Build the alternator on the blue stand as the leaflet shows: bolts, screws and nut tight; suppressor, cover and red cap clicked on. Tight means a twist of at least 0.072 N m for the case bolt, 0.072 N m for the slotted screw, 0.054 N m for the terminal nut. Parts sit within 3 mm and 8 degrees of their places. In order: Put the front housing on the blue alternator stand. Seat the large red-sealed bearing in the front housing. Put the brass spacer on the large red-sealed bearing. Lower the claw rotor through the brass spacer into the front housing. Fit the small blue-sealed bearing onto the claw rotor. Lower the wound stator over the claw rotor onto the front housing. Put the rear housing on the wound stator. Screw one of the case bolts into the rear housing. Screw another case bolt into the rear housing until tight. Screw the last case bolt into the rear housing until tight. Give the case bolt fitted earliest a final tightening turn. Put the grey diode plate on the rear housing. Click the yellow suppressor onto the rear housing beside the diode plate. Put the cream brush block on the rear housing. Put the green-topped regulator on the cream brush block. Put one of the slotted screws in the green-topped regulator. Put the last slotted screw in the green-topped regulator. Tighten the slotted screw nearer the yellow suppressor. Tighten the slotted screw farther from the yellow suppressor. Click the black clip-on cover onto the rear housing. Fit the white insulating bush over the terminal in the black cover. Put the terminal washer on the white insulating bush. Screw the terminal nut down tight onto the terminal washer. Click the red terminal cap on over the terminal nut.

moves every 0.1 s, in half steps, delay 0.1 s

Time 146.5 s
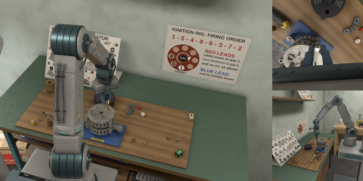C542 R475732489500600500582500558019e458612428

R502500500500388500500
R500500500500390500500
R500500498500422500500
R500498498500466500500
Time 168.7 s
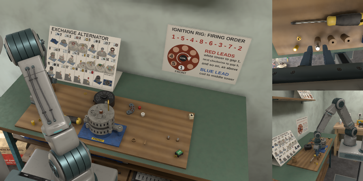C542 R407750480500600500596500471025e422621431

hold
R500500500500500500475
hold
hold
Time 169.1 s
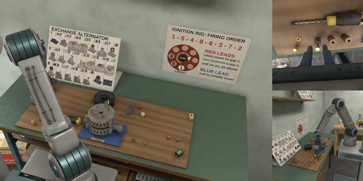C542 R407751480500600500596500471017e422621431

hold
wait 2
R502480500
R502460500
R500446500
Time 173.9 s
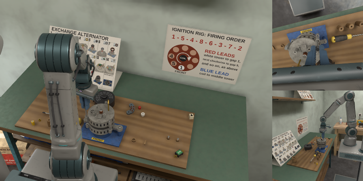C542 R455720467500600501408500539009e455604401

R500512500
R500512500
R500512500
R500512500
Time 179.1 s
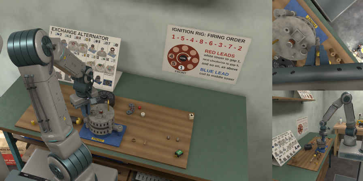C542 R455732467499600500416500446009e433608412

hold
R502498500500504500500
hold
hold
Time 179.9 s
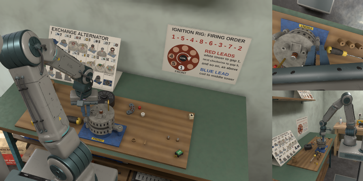C542 R455732467500600500400500497009e427610412

R502498500500540498500
R502498500501516498500
hold
R502498500500500500500
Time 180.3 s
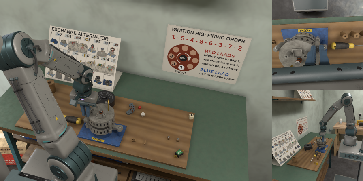C542 R455732467500600500402500521009e422612413

hold
hold
R502498500500500500510
hold
hold
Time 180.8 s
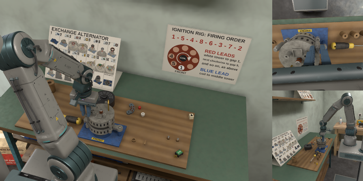C542 R455732467500600500402500522019e422612413

hold
R500500500500492500500
R500500500500454500500
R500500500500414500500
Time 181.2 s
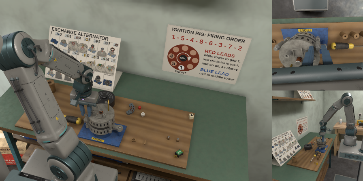C542 R455732467500600500401500517019e423612412

R502500500500392500500
R500500500498388500500
R500500500498388500500
R500500500500388500500
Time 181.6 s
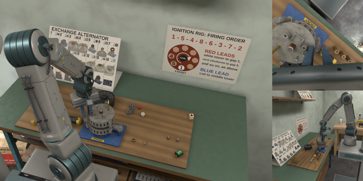C542 R455732467500600500417500444019e432609412

R500500500500388500500
R500500500500388500500
R500500500500388500500
R500500500500388500500
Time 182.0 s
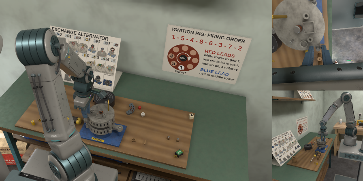C542 R455732467500600500482500402019e440607411

R500500500500388500500
R500500500498386500500
R500498500498386500500
R500498500500388500500e510500498
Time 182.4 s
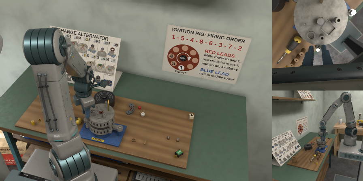C542 R455732467500600500559500419019e445606411

R500500500500388500500
R500502498500388500500
R502500500500388500500
R500500500500388500500
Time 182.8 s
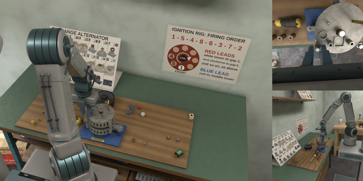C542 R455732467500600500599501486019e447606411

R500500500500386500500
R500500500500386500500
R500500500500388498500
R500500500500388498500
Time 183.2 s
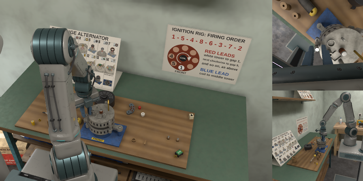C542 R455732467500600500578500562019e450606411

R500500500500388500500
R500500500500388500500
R500500498500386500500
R500500500500394500500
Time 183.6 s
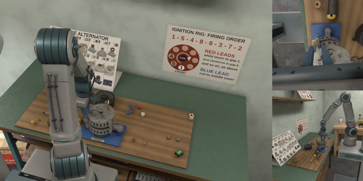C542 R455732467500600501510499600019e452606411

R500500500500432500500e498500500
hold
R500500500500496500500
R500500500500500500481
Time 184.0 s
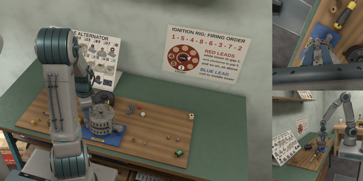C542 R455732467500600501470500595019e452606411

hold
hold
hold
R500500500500508500500
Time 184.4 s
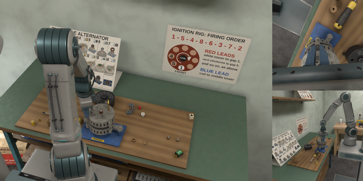C542 R455732467500600500469500595009e452606411

R500500500500546500500
R500500500500588500500
R500500500500610500500
R500500500500614500500
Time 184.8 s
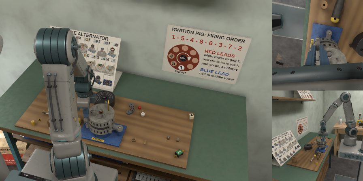C542 R456732467500600500510500599009e452606411

R500500502500616500500
R500500502500616500500
R500500502500616500500
R500500502502614500500
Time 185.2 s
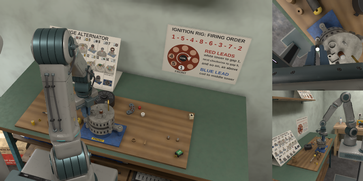C542 R455732467500600500580500560009e450606411

R500500502502614500500
R500498502502616500500
R501498504500616500500e482502500
R503498503502616500500
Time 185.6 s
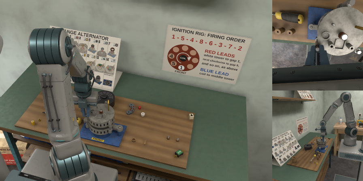C542 R455732467500600500598500483009e448606411

R503498503502616500500
R503498503502616500500
R503498503502616500500
R503498503502616500500
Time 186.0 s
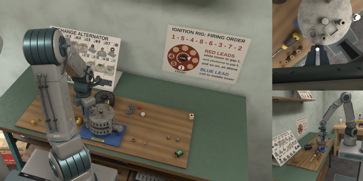C542 R455732467500600500554500416009e445606411

R504498501502614500500
R504498501502614500500e473504500
R504498501502616500500
R504498501500616498500
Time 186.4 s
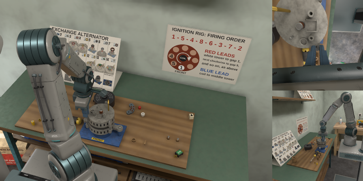C542 R455732467499600500476500403009e441607411

R504498501500616498500
R504498499500616498500
R504498499502616500500
R504498499502616500500
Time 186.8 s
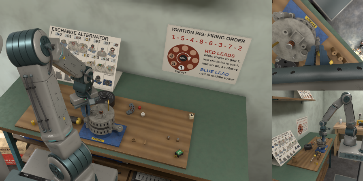C542 R455732467500600500412500453009e434609412

R504498499500614498500
R504498499500608498500e418532510
R502498500500570498500
Re462516503
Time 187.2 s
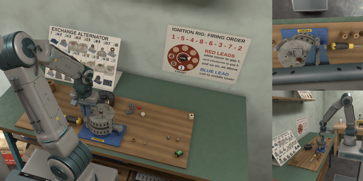C542 R455732467499600500404499528009e422612413

R502498500500504500500
hold
hold
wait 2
R502498500500500500510
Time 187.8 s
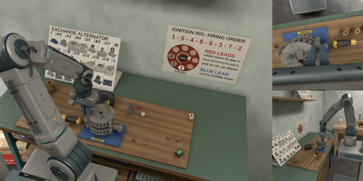C542 R455732467500600500405500532009e418615413

hold
hold
hold
R500500500500476500500
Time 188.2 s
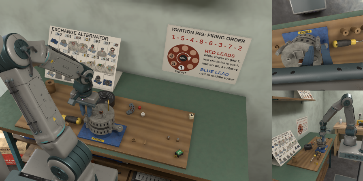C542 R455732467500600500405500533019e418614413

R500500500500432500500
R500500500500400500500
R502500500500390500500
R500500500500388500500
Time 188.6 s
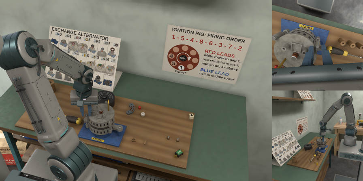C542 R455732467500600500402500483019e425612412

R500500500500388500500
R500498500500388500500
R500498498500388500500
R500500500500386498500
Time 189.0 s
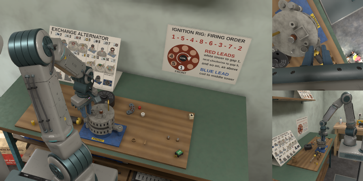C542 R455732467500600501444500417019e435608411

R500500500498388499500
R500500500498388500500
R500500500498388500500
R500500500500388500500
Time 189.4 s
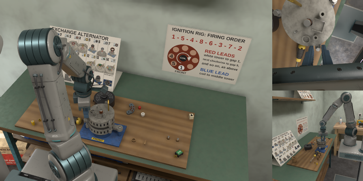C542 R455732467500600500521500402019e442607411

R500500500500388500500
R500500500500388500500e512498499
R500500500498388500500
R500500500498386500500
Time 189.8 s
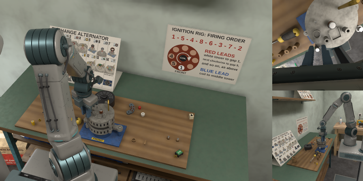C542 R455732467500600501585500447019e445606411

R500500500500386500500
R500500498500388500500
R500500498500388500500
R500500500500388500500
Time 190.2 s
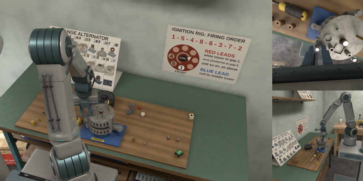C542 R455732467500600500597500525019e448606411

R502500500500386500500
R500500500500386500500
R500500500500388500500
R500500500500388500500
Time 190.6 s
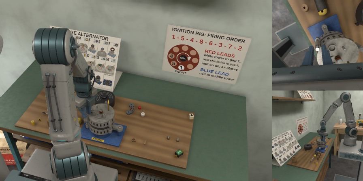C542 R455732467500600501549500587019e451606411

R500500500500388500500e502500501
R500500500500412498500
R500500500500454498500
R500500500500486500500
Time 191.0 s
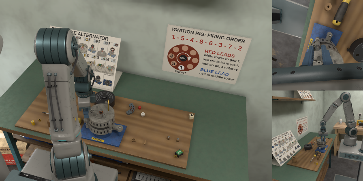C542 R455732467500600500483500598019e452606411

hold
R500500500500500500481
hold
hold
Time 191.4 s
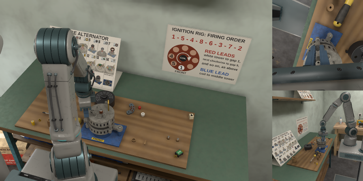C542 R455732467500600500480500598009e452606411

hold
R500500500500526500500
R500500500500568500500
R500500500500602500500
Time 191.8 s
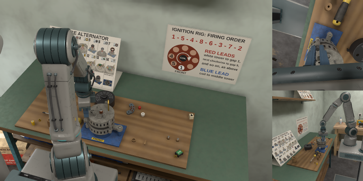C542 R455732467500600500493500600009e452606411

R500500500500614500500
R500500500500614500500
R500500502500614500500
R500500502500614500500
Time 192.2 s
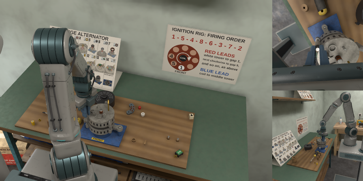C542 R455732467500600500566500575009e450606411

R500500502502614500500
R502500501502614500500
R502500501502614500500e482502500
R502500501500614500500
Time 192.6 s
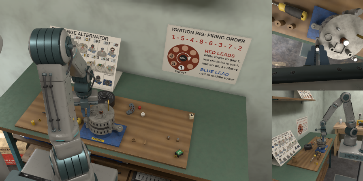C542 R455732467500600500600500504009e448606411

R502500501500616500500
R502500501500616500500
R502500501502614500500
R502500501502614500500
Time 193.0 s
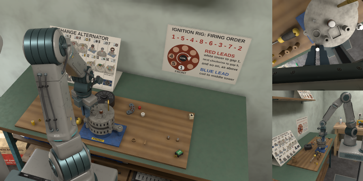C542 R455732467500600500571500429009e445606411

R502500501502614500500
R502498501500614500500
R502498501500616500500e471506501
R502498501500616500500
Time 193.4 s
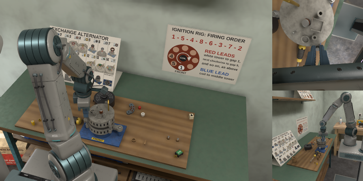C542 R455732467499600500497500400009e441607411

R504498501501614498500
R504498501501614498500
R504498501501614498500
R504498499500614500500
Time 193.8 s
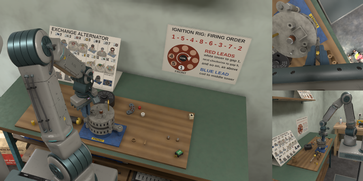C542 R455732467500600500425500434009e435608412

R504498499500614500500e444518506
R502498500500614498500
R504498499500614498500e420534511
R502498500501590498500e422536511
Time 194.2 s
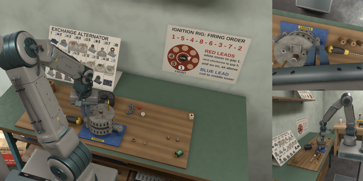C542 R455732467499600500400499509009e424612413

R502498500501548498500
hold
hold
R502498500500500500510
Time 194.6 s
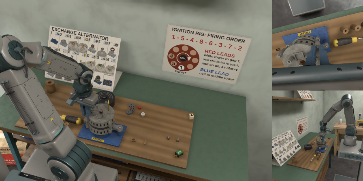C542 R455732467500600500408500539009e414617414

hold
R502498500
hold
R500500500500492500500
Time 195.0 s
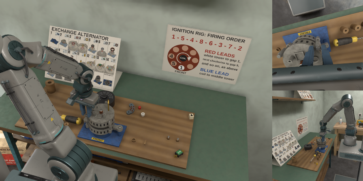C542 R455732467500600501408500540019e414616414

R500500500498454500500
R500500500498414500500
R502500500500392500500
R500500500500388500500
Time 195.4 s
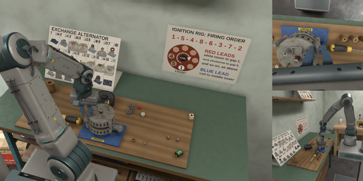C542 R455732467500600500400500500019e419614414

R500500500500388500500
R500500500500388500500
R500500500500388500500
R500500500500386500500
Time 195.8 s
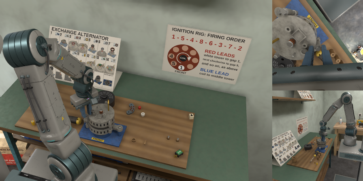C542 R455732467500600500431500428019e431609412

R500500500500386500500
R500500500498388500500
R500500500498388500500
R500500500500388500500
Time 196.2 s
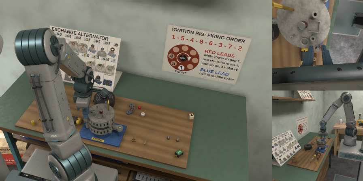C542 R455732467500600500504500400019e439607411

R500498500500388500500e517496496
R500498498500388500500
R500500500500388500500
R500502500500388500500
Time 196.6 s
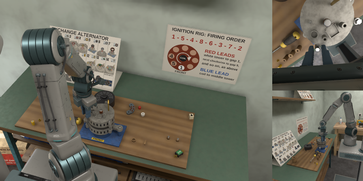C542 R455732467500600501575501434019e444606411

R502500500498388500500
R500500500498388499500
R500500500500388500500
R500500500500386500500
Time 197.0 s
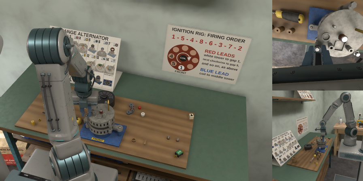C542 R455732467500600500600500508019e447606411

R500500498500386500500
R500500500500388500500
R500500500500388500500e504500499
R500500500500388500500
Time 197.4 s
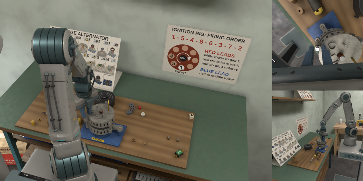C542 R455732467500600500564500577019e450606411

R498500500500386500500
R500500500500394500500
R502500500500432500500
R500500500500474500500
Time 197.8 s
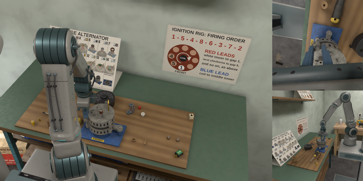C542 R455732467500600500493500600019e451606411

R500500500
R500500500500500500481
hold
hold
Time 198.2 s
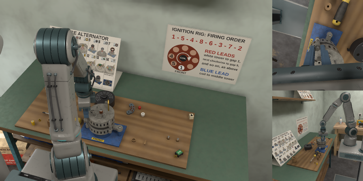C542 R455732467500600500488500599009e452606411

hold
R500500500500508500500
R500500500500546500500
R500500500500586500500
